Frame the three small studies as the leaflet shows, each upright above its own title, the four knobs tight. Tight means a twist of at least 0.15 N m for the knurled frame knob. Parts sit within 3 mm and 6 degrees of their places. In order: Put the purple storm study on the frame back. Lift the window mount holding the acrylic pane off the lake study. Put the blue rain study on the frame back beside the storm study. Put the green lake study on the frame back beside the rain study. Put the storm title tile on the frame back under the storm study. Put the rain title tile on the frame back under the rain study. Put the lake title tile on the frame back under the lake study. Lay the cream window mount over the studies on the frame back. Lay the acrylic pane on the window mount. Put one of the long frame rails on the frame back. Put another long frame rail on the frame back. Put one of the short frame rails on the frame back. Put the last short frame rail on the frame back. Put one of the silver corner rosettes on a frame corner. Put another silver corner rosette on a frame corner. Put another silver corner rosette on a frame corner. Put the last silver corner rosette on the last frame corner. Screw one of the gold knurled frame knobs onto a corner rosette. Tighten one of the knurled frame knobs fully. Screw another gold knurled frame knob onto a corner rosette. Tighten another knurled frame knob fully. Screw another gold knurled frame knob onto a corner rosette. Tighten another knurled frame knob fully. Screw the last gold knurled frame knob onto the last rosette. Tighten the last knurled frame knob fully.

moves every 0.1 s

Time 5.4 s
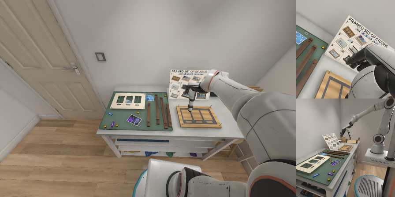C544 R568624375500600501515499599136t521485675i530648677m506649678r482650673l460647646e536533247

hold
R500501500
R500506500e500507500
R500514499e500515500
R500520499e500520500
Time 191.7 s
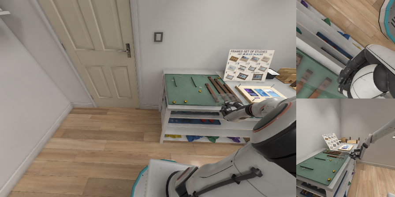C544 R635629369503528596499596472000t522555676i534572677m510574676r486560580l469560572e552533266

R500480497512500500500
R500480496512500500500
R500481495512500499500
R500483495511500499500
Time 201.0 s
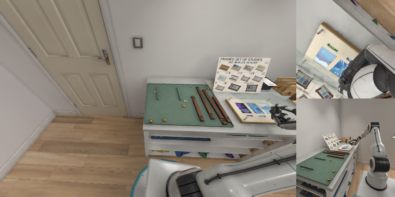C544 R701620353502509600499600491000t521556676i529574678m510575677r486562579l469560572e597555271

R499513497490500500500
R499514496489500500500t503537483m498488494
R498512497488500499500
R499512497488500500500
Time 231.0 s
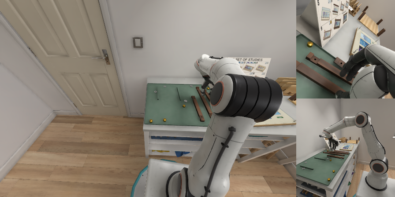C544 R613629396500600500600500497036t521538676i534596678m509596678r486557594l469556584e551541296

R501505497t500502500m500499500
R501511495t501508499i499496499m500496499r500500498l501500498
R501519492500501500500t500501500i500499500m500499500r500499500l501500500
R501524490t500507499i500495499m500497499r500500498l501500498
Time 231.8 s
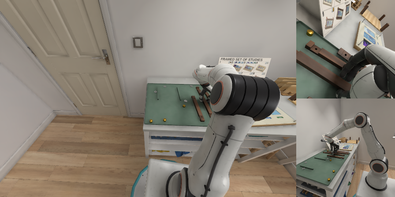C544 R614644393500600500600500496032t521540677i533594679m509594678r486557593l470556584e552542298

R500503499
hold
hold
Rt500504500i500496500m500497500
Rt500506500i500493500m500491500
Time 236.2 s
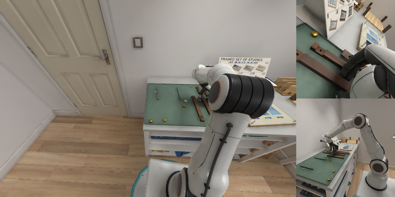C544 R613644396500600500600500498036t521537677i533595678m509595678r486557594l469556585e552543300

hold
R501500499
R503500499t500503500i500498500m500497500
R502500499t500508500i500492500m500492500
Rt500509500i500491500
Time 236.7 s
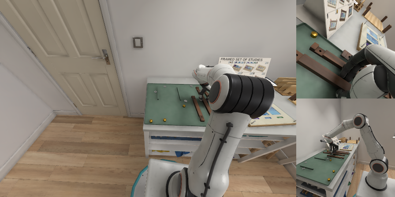C544 R614645396500600500600500498026t521543677i533590678m509590678r486557594l469556585e553543300

R500500499t501509498i500496499m499496498r500500498l501500499
Rt502521493i499491496m499491495r500500496l501500496
Rt504535487i498485494m499485493r500500496
Rt504536486i497482494m499482493r500500496l501501496
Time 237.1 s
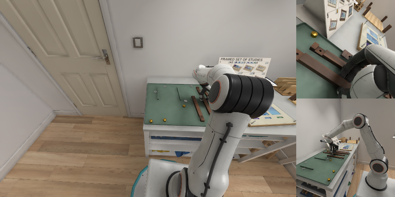C544 R614645396500600500600500498020t522547676i534589677m509589677r486557590l470556581e553543300

R500496499t504536486i497481494r500500496l501501496
R500493499m499482492r500501496
R500485499t504536485m499482492r500501496l500501497
R500476499r500501496l500501497
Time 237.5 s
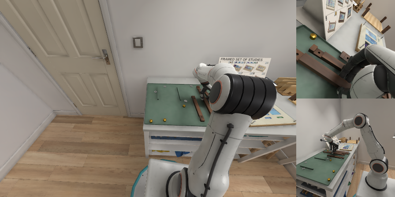C544 R614642396500600500600500498019t522547676i534588678m509588677r486558586l470557577e552543299

R500466500
R500461500r500501496l500501497
R500467499
R500478499
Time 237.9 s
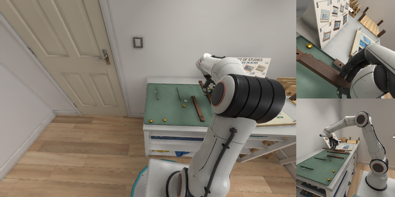C544 R614628396500600500600500498019t522548676i534588678m509588677r486558581l469559574e551541296

R500488500i497481493r499502498l500501499
hold
hold
hold
hold
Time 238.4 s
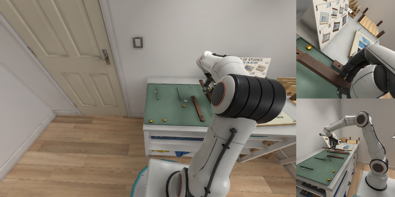C544 R614625396500600500600500498019t522548676i533588678m509588677r486560580l469560573e551541295

B500497500
B501487500
B501476500
Rt503535485r500501499 B501473500
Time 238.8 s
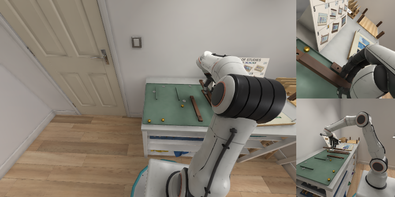C544 R614625396500600500600500498019t522548676i533588678m509588677r486560580l469560573e552541295

B501483500
hold
hold
hold
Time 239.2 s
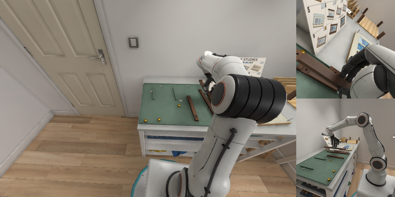C544 R614625396500600500600500498019t521547676i533588678m509588677r486561579l469560572e551541295

hold
R506499495500497500500
R514499491500492500500
R525499483500486500500
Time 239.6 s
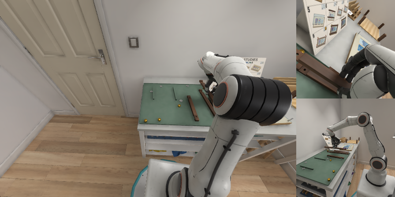C544 R617625394500600500600500503019t521547675i533588678m509588677r486561579l469560572e552540293

R535499477501480500500
R544498471501475500500
R548498468501473500500
R543498471501475500500
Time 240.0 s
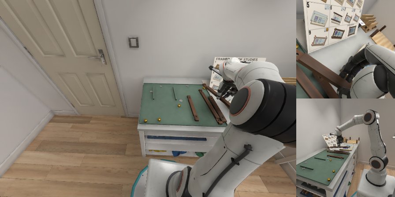C544 R634625383500600499593501538019t521547675i533588678m509588677r486561579l469560572e554536282

R536498476502480499500
R533498478502482499500
R532499478501483499500
R531499479501483499500
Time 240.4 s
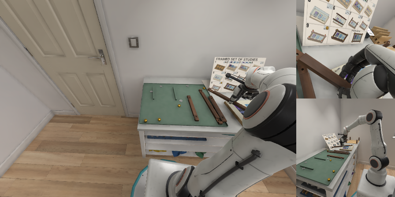C544 R649625374500600500578500563019t521547675i533588678m509588677r486561579l469560572e558536277

R530499480501484499500
R530499480501484500500
R530499480501483500500
R531499480501483500500
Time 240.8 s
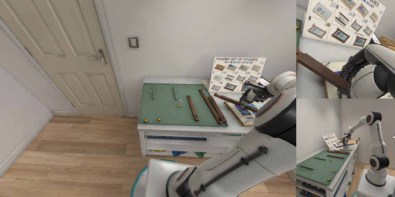C544 R662625366501600500559499581019t521547675i533588678m509588677r486561579l469560572e565538277

R532499479501482500500t502535486
R536500476501480500500
R540500474501477500500
R541500473501477501500
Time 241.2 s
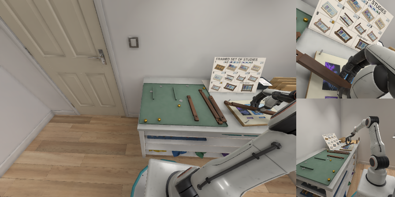C544 R677625356501600501531498595019t521547676i533588677m509588677r486561579l469560572e580544278

R539501474501478501500
R536503476500479500500
R531506479500482500500
R523508484500487501500
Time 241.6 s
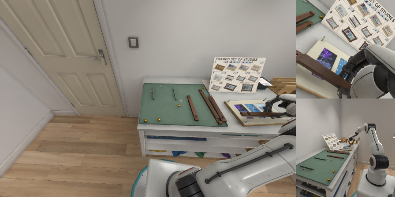C544 R693626346501600503500497600019t520547676i533588677m509588677r486561579l469560572e600559279

R513508490500492501500
R505506496
hold
hold
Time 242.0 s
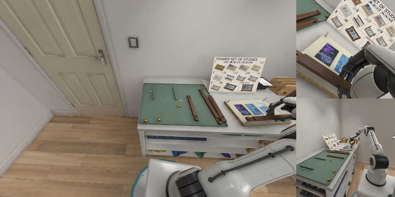C544 R697629344500600503493497600019t520547676i533588677m509588677r486561579l469560572e606566279

R499499499
hold
hold
R498499500
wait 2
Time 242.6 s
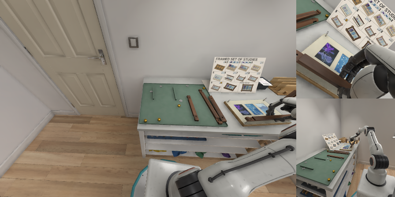C544 R697629344500600503493497600019t520547676i533588677m509588677r486561579l469560572e606566279

R499499499
R499503499500501499500
R499508499501502499500
R498506501
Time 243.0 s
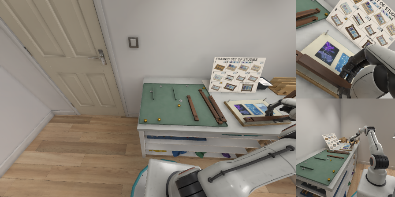C544 R697632344500600503495497600019t520547676i533588677m509588677r486561579l469560572e605564279

R497502502
R498500499
R499500494
R500500498
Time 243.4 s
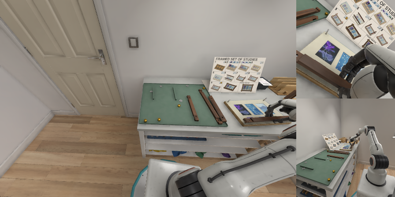C544 R697632343501600504495496600019t520548675i533588677m508588677r486561579l469560572e605564279

R500500504
R500500501
R500500496
R499500497
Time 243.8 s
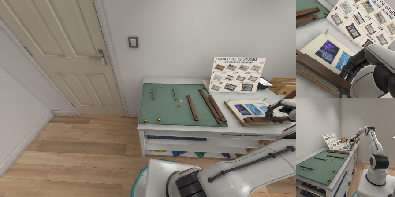C544 R697633343500600504495496600019t520547676i533588677m508588677r486561579l469560572e605565279

R498499500
R498499501
hold
hold
R499503500
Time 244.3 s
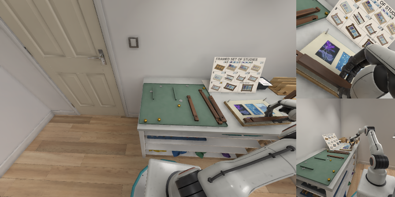C544 R697633344501600503495497600019t520547676i533588677m508588677r486561579l469560572e605564279

R498506500
R497505502
R497501503
R498501499
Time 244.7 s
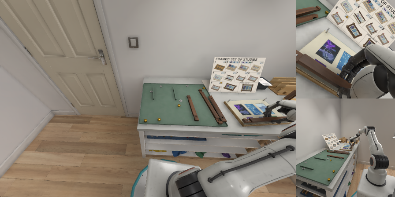C544 R697635344501600503495497600019t520547676i533588677m508588677r486561579l469560572e605564279

R499501496
R500502499
R500502503
R500503500
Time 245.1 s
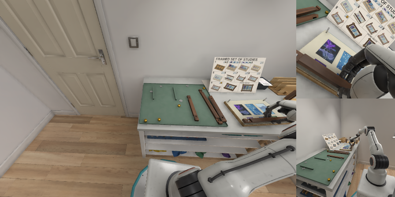C544 R697635344501600503495497600019t520547676i533588677m508588677r486561579l469560572e606565279

R500500496
R499500497
R498499501
hold
